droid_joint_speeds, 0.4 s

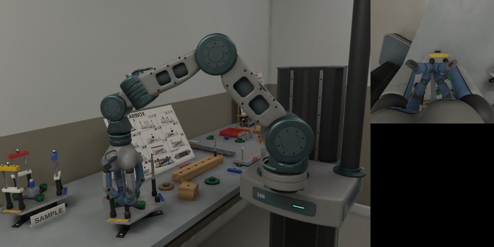R joints -23 79 32 90 1 58 48, 449 -295 119, -1 0 -100, -26 -97 0, 6, tips 0 -12 157, 12 0 157, 0 13 157, -12 0 157. Torso joints 587. Base. Camera 901 335 492, -74 -64 -22, -65 76 -4

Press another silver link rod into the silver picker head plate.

[-0.01, 0.00, 0.01, 0.02, 0.00, -0.03, 0.01, 1.00, 0.000, 0.000, 0.000, 0.000, 0.000, 0.000, 0.000, 0.000, 0.000, 0.000, 0.000, 0.000, 0.000, 0.000, 0.000, 0.000]
